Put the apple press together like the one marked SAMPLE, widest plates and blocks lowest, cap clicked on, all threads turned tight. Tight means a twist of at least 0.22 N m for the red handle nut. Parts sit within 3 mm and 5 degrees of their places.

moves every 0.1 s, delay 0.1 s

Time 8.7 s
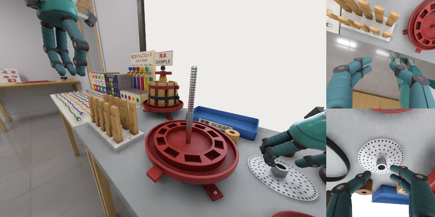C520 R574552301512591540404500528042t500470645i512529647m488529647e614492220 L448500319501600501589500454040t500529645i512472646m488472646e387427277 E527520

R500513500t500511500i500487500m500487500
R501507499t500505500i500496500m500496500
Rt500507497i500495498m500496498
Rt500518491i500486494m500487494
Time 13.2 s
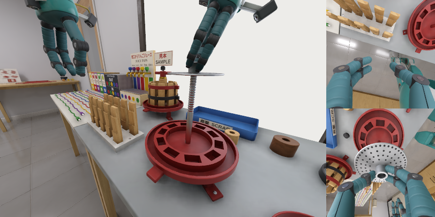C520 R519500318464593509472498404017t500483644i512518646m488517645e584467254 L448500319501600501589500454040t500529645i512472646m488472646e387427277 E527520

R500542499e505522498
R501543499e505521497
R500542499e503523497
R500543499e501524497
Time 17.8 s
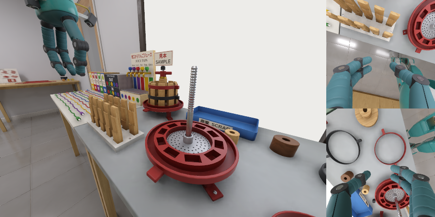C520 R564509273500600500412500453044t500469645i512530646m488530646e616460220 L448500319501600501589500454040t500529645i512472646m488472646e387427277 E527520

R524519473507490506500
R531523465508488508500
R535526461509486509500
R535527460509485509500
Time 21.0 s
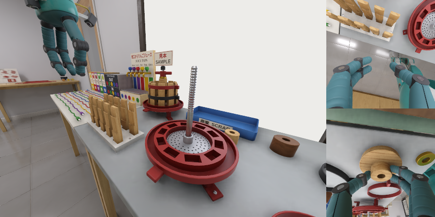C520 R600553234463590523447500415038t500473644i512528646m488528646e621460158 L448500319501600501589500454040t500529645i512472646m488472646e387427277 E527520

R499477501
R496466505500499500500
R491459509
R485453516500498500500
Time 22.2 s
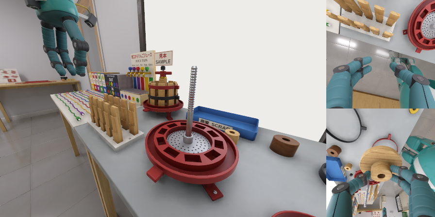C520 R578495258461590519457500410038t500473644i512528646m488528646e624455177 L448500319501600501589500454040t500529645i512472646m488472646e387427277 E527520

R466464536500496500500
R462473539500496501500e494499564
R459482542500497501500e488496562
R458490543501497500500e482497561
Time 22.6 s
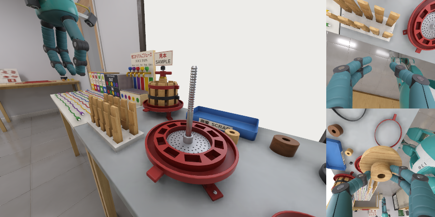C520 R561483275459590516462499408038t500473644i512528646m488528646e622455204 L448499319500600501589500454040t500529645i512472646m488472646e387427277 E527520

R458495544501497500500e477498558
R457500544500497500500e473499555
R457501544501497500500e469498552
R457500544501497500500e465497548
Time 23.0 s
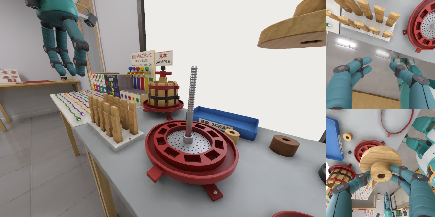C520 R545482291459590514466499406038t500473644i512528646m488528646e613454224 L448499319501600501589500454040t500529645i512472646m488472646e387427277 E527520

R457500544501497500500e461497545
R458500543501497501500e457497541
R461501541501498501500e457498535
R471505531501498500500e467500524
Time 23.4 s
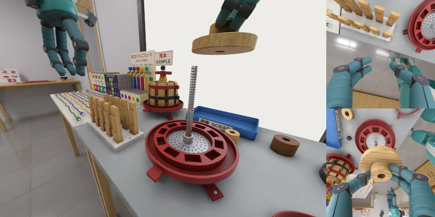C520 R526482310458590512470499405038t500473644i512528646m488528646e596453244 L448499319501600501589500454040t500529645i512472646m488472646e387427277 E527520

R483511519
R493507509
hold
hold
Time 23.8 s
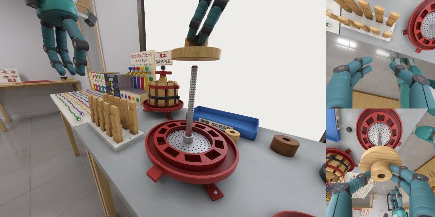C520 R519484318458590512472500404038t500473644i512528646m488528646e585453252 L448499319501600501589500454040t500529645i512472646m488472646e387427277 E527520

hold
hold
R501500500
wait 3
R500504500499500499500
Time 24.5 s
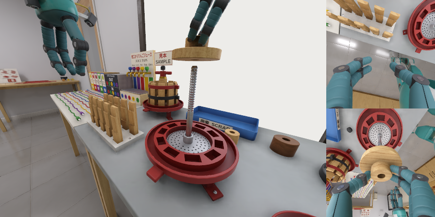C520 R520485318458590512472500404038t500473644i512528646m488528646e586454252 L448499319501600501589500454040t500529645i512472646m488472646e387427277 E527520

R501509499498500498500
R501513499499500498500
R500515500
R500521500
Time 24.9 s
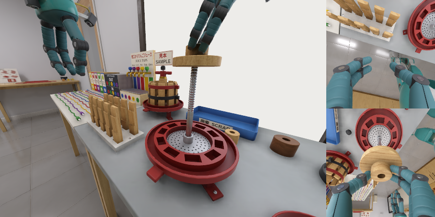C520 R520490317460591511471499404038t500473644i512528646m488528646e586456252 L448499319501600501589500454040t500529645i512472646m488472646e387427277 E527520

R500529500
R500537500e505518499
R500541500e505520499
R500543499e504522499
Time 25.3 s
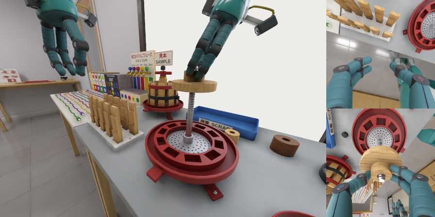C520 R520503317460591511472499404038t500473644i512528646m488528646e587462252 L448500319501600501589500454040t500529645i512472646m488472646e387427277 E527520

R500545499e503524499
R500542500e502522499
R500542499
R500536500
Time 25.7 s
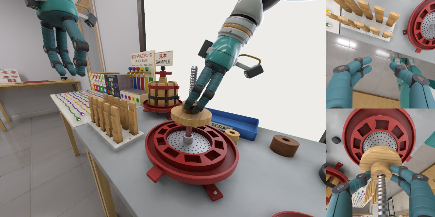C520 R520524317460591511472499404038t500473644i512527646m488528646e589474252 L448500319501600501589500454040t500529645i512472646m488472646e387427277 E527520

R500528500
R500518500
R500510500
R500505500
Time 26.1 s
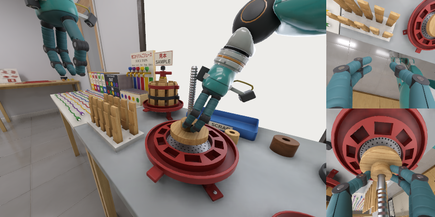C520 R520533317460591511472499404038t500473644i512527646m488528646e588480251 L448500319501600501589500454040t500529645i512472646m488472646e387427277 E527520

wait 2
Rt500517495i500487497m500486496
Rt500501500i500499500m500499500
Rt500499500i500501500m500501500
Rt500498500i500502500m500502500
Rt500497500i500503500m500503500
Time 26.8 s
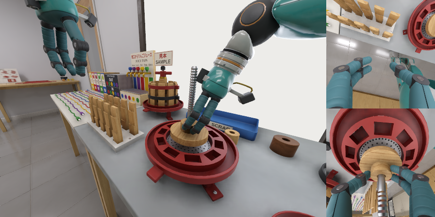C520 R520534318460591511472499404042t500470645i512529646m488530646e588480251 L448500319501600501589500454040t500529645i512472646m488472646e387427277 E527520

Rt500494500i500506500m500506500
Rt500493500i500506500
Rt500495500
Rm500501500
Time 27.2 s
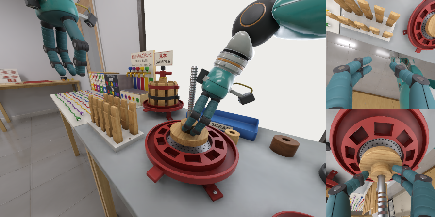C520 R520534317460591511472499404054t500464645i512535646m488535646e588480251 L448500319501600501589500454040t500529645i512472646m488472646e387427277 E527520

R500500500
R502495499t500500501i500500501
R505487498
R510479497
R518474495
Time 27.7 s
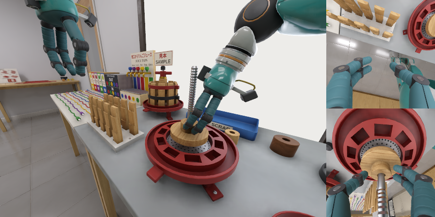C520 R521530317460591511472499404056t500463646i512536647m488536646e590478250 L448500319501600501589500454040t500529645i512472646m488472646e387427277 E527520

R528474494500503500500t500493500i500507500m500507500e520483487
R538479494500510500500e526484480
R547491497500520500500e529491475
R552505501500530501500e529498471
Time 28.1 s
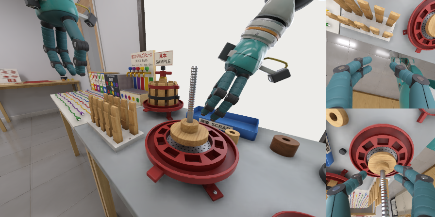C520 R532521315461591514465500406065t500458646i512540647m488540646e598472245 L448500319501600501589500454040t500529645i512472646m488472646e387427277 E527520

R554514504501535500500
R554516505501537500500
R553517505501537500500
R552517505501537500500
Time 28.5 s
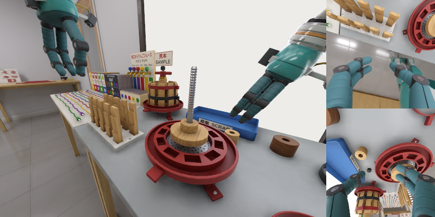C520 R556525316472591532424500435069t500456646i512543647m488542646e609472232 L448500319501600501589500454040t500529645i512472646m488472646e387427277 E527520

R552516505501537500500
R553517505501538500500
R552517506502538500500
R549518506502537500500e501504499
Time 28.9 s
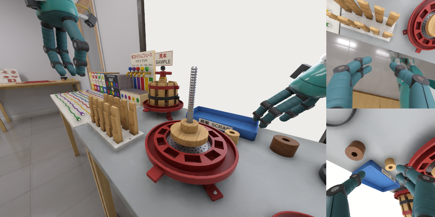C520 R580532319494590543401500485069t500456646i512543647m488542646e614474225 L448500319501600501589500454040t500529645i512472646m488472646e387427277 E527520

R539517505501530500500
R524516503501517500500
R511513501500507500500
R504506500
